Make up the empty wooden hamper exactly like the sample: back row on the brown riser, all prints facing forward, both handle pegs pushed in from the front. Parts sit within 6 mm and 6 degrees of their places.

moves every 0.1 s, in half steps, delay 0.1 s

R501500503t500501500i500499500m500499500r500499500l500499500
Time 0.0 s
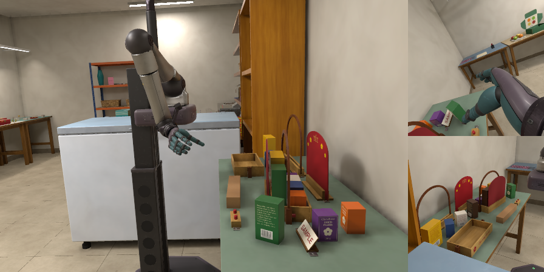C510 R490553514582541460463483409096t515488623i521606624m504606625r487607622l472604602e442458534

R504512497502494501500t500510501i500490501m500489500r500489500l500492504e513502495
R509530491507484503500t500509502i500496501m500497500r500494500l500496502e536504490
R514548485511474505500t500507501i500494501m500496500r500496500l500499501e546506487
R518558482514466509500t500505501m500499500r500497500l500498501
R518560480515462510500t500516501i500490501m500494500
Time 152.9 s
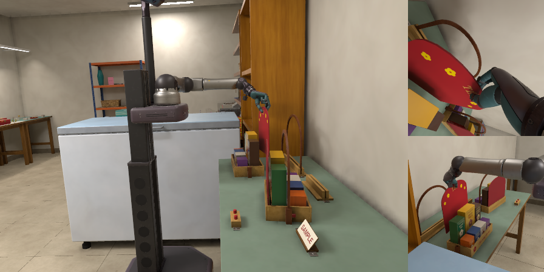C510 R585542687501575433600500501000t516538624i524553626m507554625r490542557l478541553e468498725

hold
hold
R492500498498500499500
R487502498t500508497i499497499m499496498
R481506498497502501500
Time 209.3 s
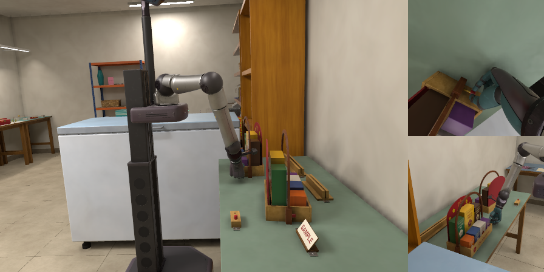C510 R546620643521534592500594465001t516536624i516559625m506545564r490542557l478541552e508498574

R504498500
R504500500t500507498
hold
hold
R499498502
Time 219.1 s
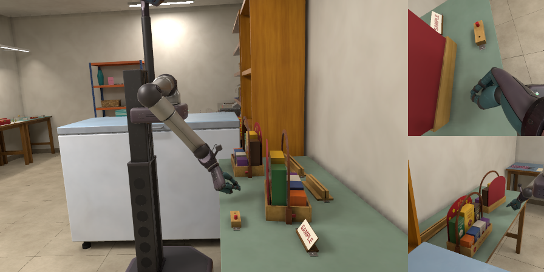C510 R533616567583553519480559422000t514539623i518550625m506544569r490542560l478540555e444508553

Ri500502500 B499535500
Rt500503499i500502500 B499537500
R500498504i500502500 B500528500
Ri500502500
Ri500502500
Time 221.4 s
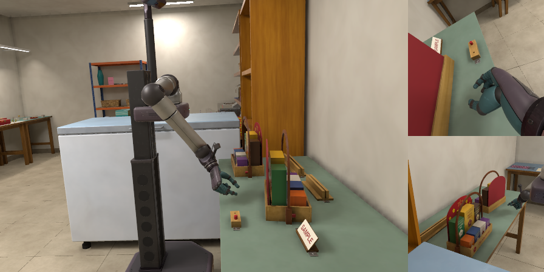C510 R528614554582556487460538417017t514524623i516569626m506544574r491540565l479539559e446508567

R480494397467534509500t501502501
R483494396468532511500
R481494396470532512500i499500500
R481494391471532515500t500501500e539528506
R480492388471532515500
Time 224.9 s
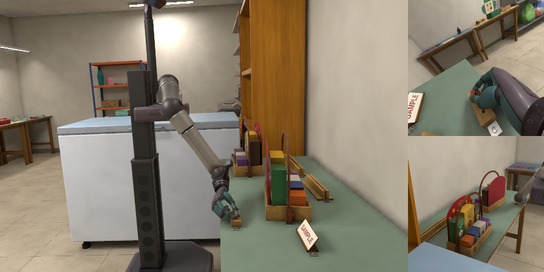C510 R523620508558553438427500432001t515536624i516561625m507544571r490540563l479539557e464524572

Rt500506498m500500497r500500497l501501498
Ri500493498m500500497l501501498
Rm500500497r500500497l501501498
Rm500500497l500500498
hold
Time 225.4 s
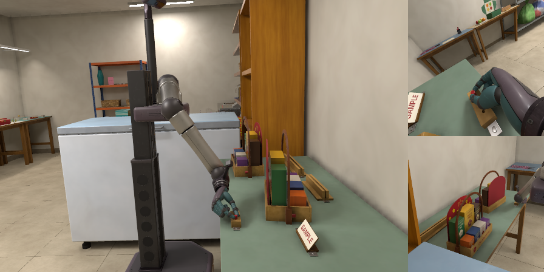C510 R523620508558553438427500432001t515536624i516560625m507544567r490540559l479540554e464524572

Rt501507498i501494498m500501498r499501499l500501498e522486500
R499500502e550470502
Re573460506
Rm500500499r500501499e583462511
Re583462517
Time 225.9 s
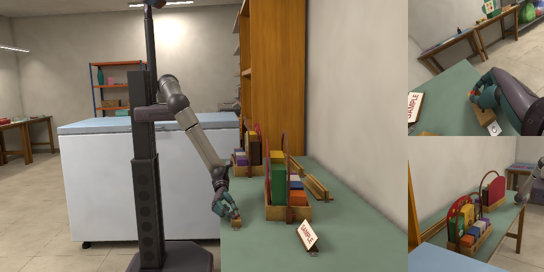C510 R523620508558553438427500431001t516536624i516560625m507545565r490541558l479541552e475518573

R497498501e586470524
Re585476530
Re583482535
Re580488541
R499492502e567488537
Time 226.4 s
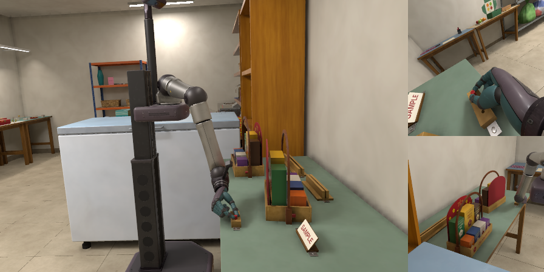C510 R523620508558553438427500431001t516536624i516560625m507545564r490542557l479541552e493513580

R499482502e542482523
R497470501
R497460501
R499446502503502499500
R502424501505506498500
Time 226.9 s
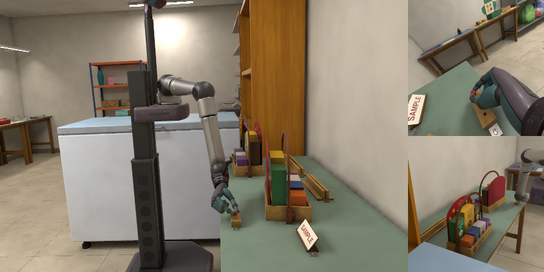C510 R523614508558553438427500432001t516536624i516560625m507545564r490542557l479541552e499505582

R498408513509510495500
R492402536512512493500e511380514
R484416566513514491500e510388520
R478442596513514491500
R473468616513516491500
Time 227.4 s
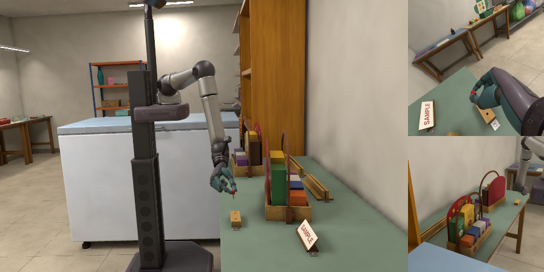C510 R521595517555556438421510439001t516536624i516560625m507545564r490542557l479541552e500481584

R473484625514516489500
R472492627515516487500
R472496628517516488500
R470498628517518488500
R472498628515518487500
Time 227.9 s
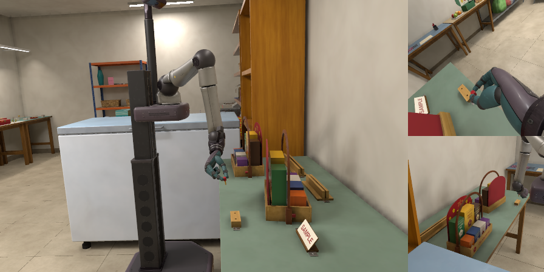C510 R515593546552559438416524452001t516536624i516560625m507545564r490542557l479541552e501472588

R472500628516518485500
R472500628514518485500
R471500626515518483500
R471500626515518483500e506510501
R471500626515520483500e507516499
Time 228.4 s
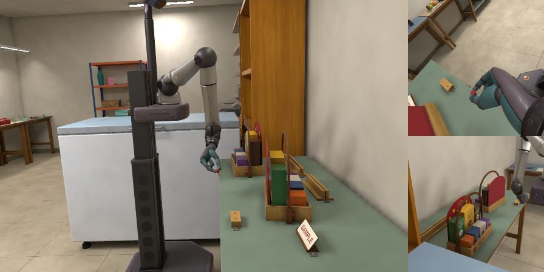C510 R509593575550560438414539468001t516536624i516560625m507545564r490542557l479541552e503471590

R471500626515520483500t499507498r500501500e514524502
R471500626515520483500e520532505
R474500627514520480500e525540508
R479500627514520480500e530550512
R485500628512520479500e539560521
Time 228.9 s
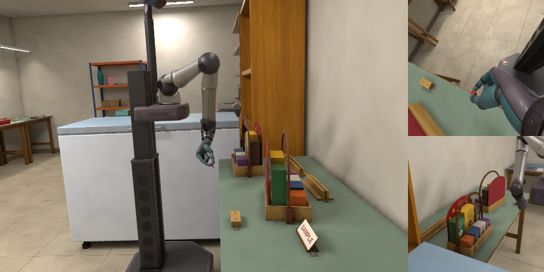C510 R503593603549560437417554487001t514536624i516560625m507545564r490542558l479541552e508479591

R492498627512520479500e543564530
R500500629510520478500e552570540
R509500629510520478500e554570550
R516500628510520478500e555568562
R523500627510520478500e552564567
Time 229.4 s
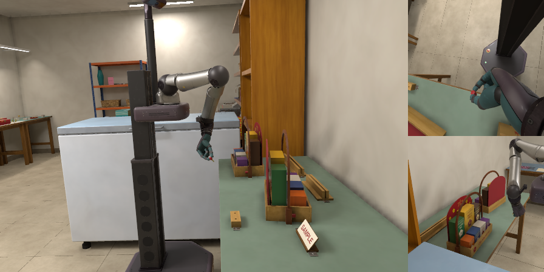C510 R504593633548557434426568505001t514536624i516560625m507545564r490542558l479541552e519494600

R531500624509520478500t502507498e551558573
R537502622509520478500e547556582
R541502622507520477500e546548589
R539500608505516480500e537540580
R528500580505512485500
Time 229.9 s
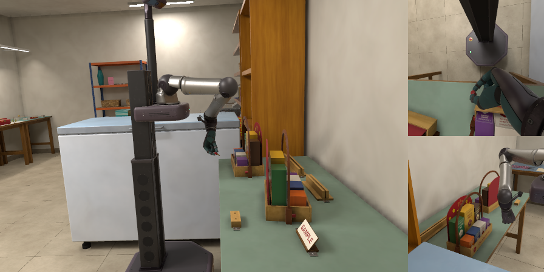C510 R512593660547553429441578520001t515536624i516560625m507545564r490542558l479541552e530506619

R521500554503508488500
R514500540503506490500
R513500537502506492500
R514500540502506492500
R514498540502506492500
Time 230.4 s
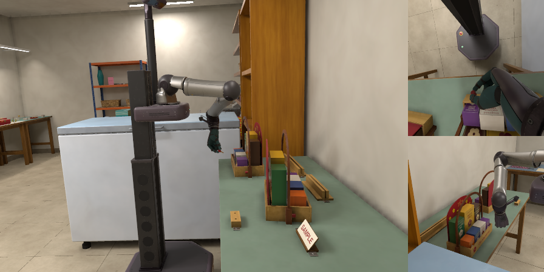C510 R516594671546551427448582525001t515536624i516560625m507545564r490542558l479541552e533509628

R515498538502506492500
R513500537502506492500
R513500537502506492500
R512500539502506492500
R514498540502506492500
